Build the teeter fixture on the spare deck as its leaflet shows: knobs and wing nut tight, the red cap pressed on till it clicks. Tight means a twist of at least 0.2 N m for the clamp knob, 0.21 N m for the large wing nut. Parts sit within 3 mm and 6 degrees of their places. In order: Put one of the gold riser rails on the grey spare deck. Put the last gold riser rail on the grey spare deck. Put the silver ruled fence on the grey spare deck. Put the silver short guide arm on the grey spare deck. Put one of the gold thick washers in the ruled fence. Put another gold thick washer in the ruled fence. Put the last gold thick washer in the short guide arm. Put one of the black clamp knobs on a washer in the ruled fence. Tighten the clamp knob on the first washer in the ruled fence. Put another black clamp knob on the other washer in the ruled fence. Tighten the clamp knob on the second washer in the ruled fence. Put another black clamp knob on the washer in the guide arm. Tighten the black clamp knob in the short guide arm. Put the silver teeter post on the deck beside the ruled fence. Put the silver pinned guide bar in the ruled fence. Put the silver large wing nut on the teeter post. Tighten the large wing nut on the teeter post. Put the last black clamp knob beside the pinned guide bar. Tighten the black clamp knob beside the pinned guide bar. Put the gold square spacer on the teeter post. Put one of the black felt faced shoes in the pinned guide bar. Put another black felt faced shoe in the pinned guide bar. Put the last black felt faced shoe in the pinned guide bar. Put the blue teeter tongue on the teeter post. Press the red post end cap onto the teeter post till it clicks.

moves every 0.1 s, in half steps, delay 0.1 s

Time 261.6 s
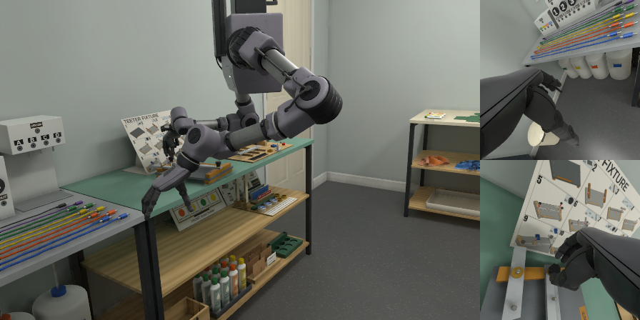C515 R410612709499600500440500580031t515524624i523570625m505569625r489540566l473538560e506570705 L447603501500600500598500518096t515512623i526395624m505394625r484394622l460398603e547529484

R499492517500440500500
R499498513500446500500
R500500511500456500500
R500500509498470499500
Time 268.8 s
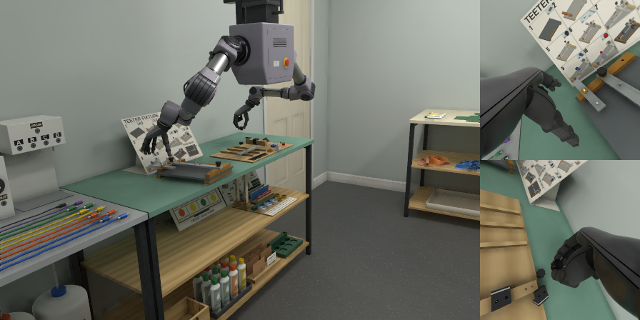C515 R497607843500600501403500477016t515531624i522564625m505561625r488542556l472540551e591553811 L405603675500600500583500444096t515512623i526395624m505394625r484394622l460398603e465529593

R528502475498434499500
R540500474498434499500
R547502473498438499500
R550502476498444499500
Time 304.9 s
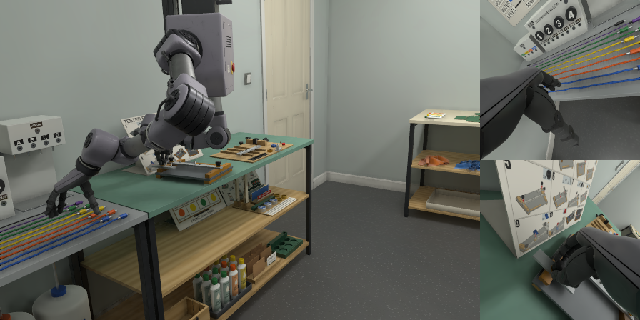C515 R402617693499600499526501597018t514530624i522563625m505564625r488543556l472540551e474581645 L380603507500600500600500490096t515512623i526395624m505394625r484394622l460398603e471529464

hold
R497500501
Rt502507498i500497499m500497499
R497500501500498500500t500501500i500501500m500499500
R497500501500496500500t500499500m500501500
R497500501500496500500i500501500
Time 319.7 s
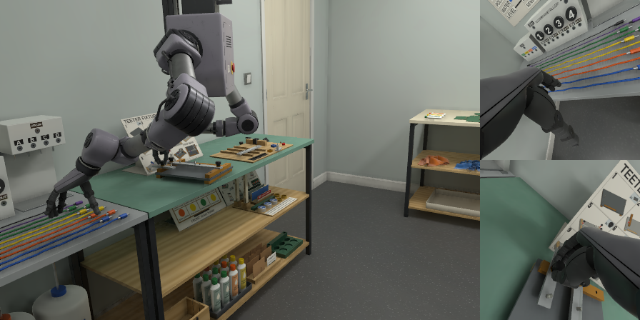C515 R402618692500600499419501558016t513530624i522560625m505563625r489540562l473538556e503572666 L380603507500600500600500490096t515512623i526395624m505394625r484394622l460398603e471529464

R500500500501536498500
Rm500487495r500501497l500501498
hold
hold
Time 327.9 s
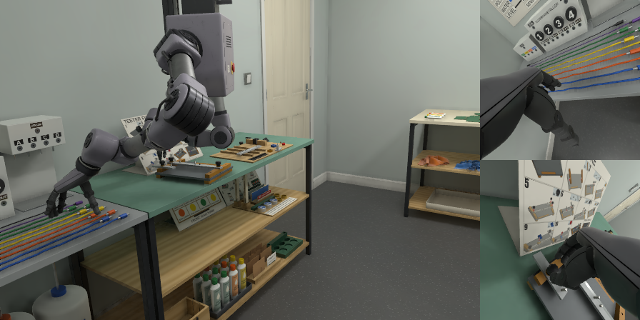C515 R402611692500600499501501600029t515525624i522569626m505568625r489540566l473538559e478581645 L380603507500600500600500490096t515512623i526395624m505394625r484394622l460398603e471529464

Rt501471500i503528500m500476459
Rt500472497i502524497m500487460
Rm500495474
Rm500500489
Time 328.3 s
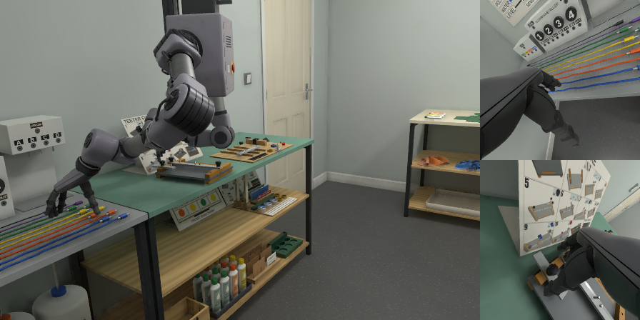C515 R402611692500600499501501600059t515497625i525599627m505543586r489540566l473538559e478581645 L380603507500600500600500490096t515512623i526395624m505394625r484394622l460398603e471529464

Rm500500496
Rt500503501i500499500m500500498
R492498514500494500500t500508501i499496501
R478496536500482500500t500511501i499493500
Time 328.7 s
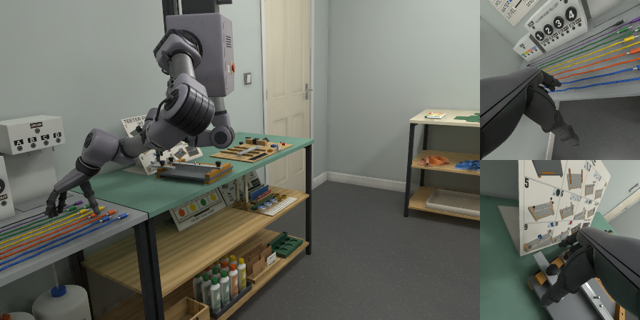C515 R402611692500600499501501600070t515488623i526604625m505544575r489540566l473538559e478581645 L380603507500600500600500490096t515512623i526395624m505394625r484394622l460398603e471529464

R471494546500476500500t500512500i499493499
R475494542500478500500t500511500i499493499
R484496526500486500500t500511500i499493499
R493498512t500511500i499491500
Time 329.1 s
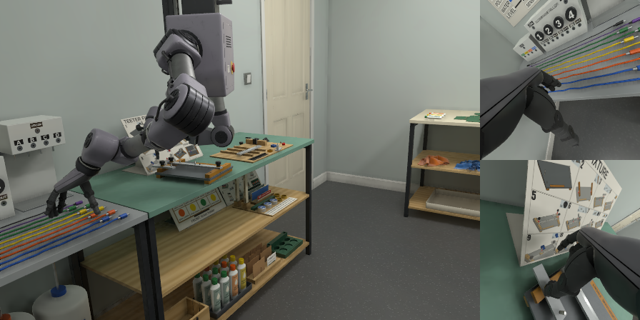C515 R397610701500600499487501599051t515502624i525593626m505544574r489540566l473538559e478581657 L380603507500600500600500490096t515512623i526395624m505394625r484394622l460398603e471529464

Rt500511500i499490500
Rt500511500i499489500
Rt500510500i499489500
Rt500508500i499489500
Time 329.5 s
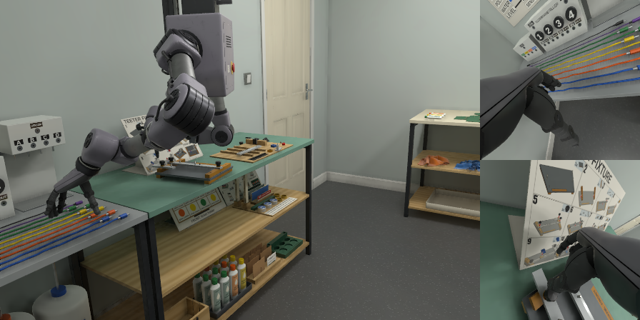C515 R396610702500600499484501599032t515515624i524582626m505544574r489540566l473538559e478581660 L380603507500600500600500490096t515512623i526395624m505394625r484394622l460398603e471529464

Rt500507500i499489500 B499498497
Rt500507500i499489500 B498492489
Rt500502499i499496499 B495483477
Rt501513497i499487496m500500497r500500498l500500499 B492474465
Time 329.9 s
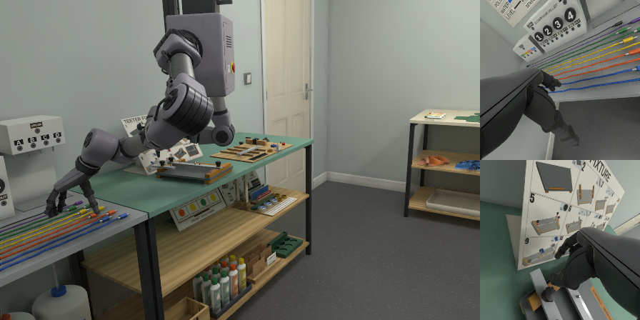C515 R398610704500600499486501599016t515525624i522568626m505544574r489540566l473538559e479581661 L379602509500600500599500489096t515512623i526395624m505394625r484394622l460398603e470529465

Rt500501500i500499500m500499500r500500501l500499501 B489467455
Rt500501501i500499501r500500501 B487461446
Rt500502500i500499500m500500501r500500501l500500501 B485455438
Rt502516495i499485495m500500497r500500497l500500498 B483450431
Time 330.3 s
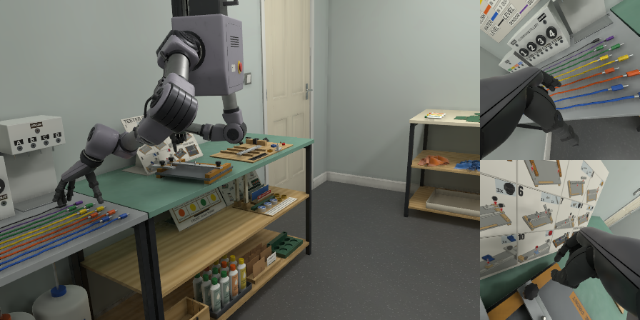C515 R419610725500600499499501600008t515530624i522563625m505543574r489540566l473537559e494581672 L375603534500600500597500476096t515512623i526395624m505394625r484394622l460398603e459529479

Rt500502500i500499500m500501500r500500499l500501500 B481447426
Rt500506499i500496499m500500499r500500498l500500499 B480444422
Rt499490503i501510504m500500502r500500502l500500501 B480444421
B480445423
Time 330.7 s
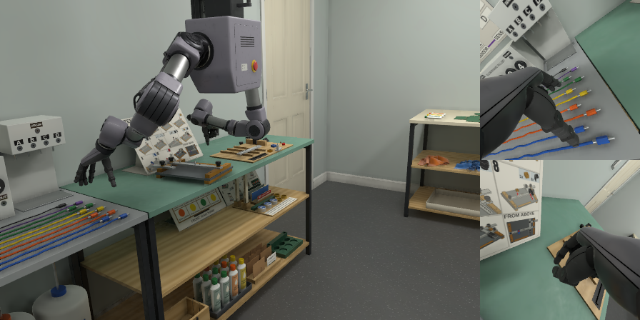C515 R459610755500600499520501598000t516536623i521557624m505544573r489540565l473538559e521581686 L375603578500600500590500455096t515512623i526395624m505394625r484394622l460398603e445529505

B481446424
B482448427
Ri500501500 B483452434
B485457441
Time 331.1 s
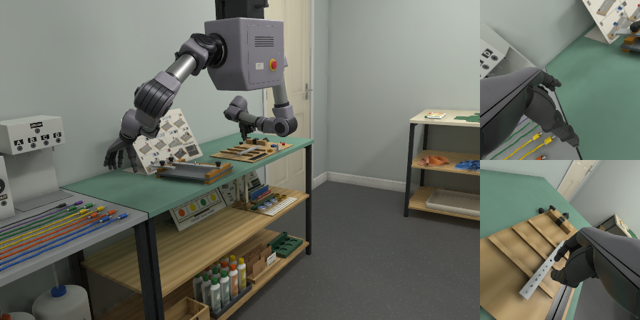C515 R508610775500600499542501591008t515530624i522563626m505543574r489540566l473538559e552581694 L385603623500600500577500436096t515512623i526395624m505394625r484394622l460398603e436529535

B488463449
B490470457
B493478469
B496486481
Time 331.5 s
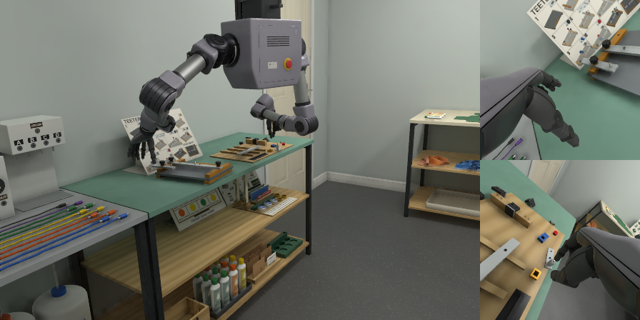C515 R544610783500600500556501583009t515529624i522564626m505543574r489540566l473538559e574581696 L398603651500600500566500425096t515512623i526395624m505394625r484394622l460398603e435529557

B498493491
hold
hold
hold
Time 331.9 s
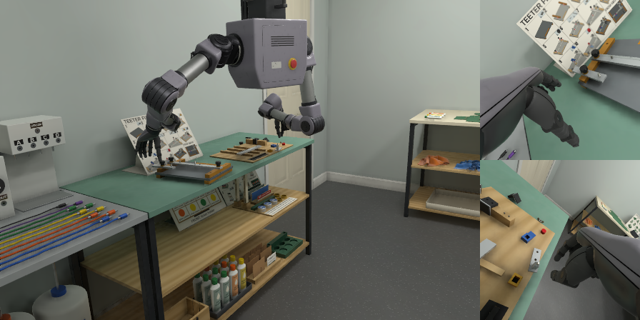C515 R552610783500600499559501581009t515529624i522564626m505543574r489540566l473538559e579581695 L402603657500600500563500422096t515512623i526395624m505394625r484394622l460398603e435529562

hold
hold
hold
R492528514
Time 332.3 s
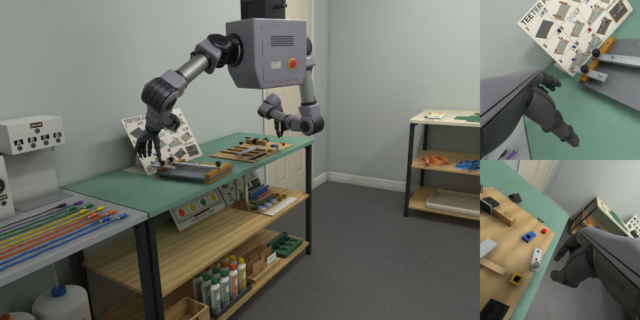C515 R551610783500600499559501581009t515529624i522564626m505543574r489540566l473538559e579581695 L401603657500600500563500422096t515512623i526395624m505394625r484394622l460398603e435529562

R484556528500498500500
R484564526
R490556518
R495546507
